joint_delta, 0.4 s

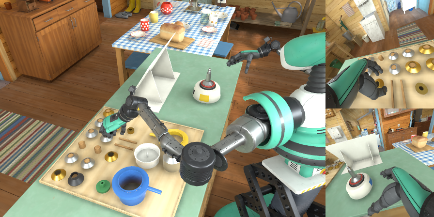R joints 67 37 -39 84 -84 63 -161, 612 -72 139, -27 71 -65, 92 39 4, 96, tips 15 -12 123, 21 106 124, 4 106 125, -13 107 122, -28 104 102. L joints 101 114 -86 104 60 -69 73, 373 671 101, 16 -5 -99, -28 -96 0, 40, tips 15 -19 124, 24 -74 126, 7 -74 125, -10 -40 66, -22 -39 59. Torso joints 168. Base. Camera -423 748 858, 73 -27 -63, -35 -94 0

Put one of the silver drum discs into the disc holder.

R498499499497500499497500t500500500 L518477454338480530527501t500501500m500500500l500500499 T502 B500500500
